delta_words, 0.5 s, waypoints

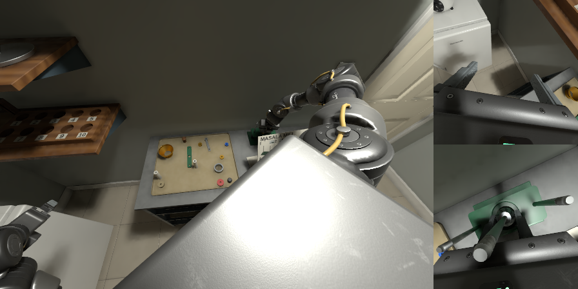R 316 714 642, 4 93 37, 100 0 -10, 35. L -546 474 67, -61 69 38, 54 0 84, 110. Base. Head -41 54. Camera 811, 0 81 59, 100 0 0

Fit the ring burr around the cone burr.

R up 5 near 3 tipaway 0 open 13 L right 0 B500500500
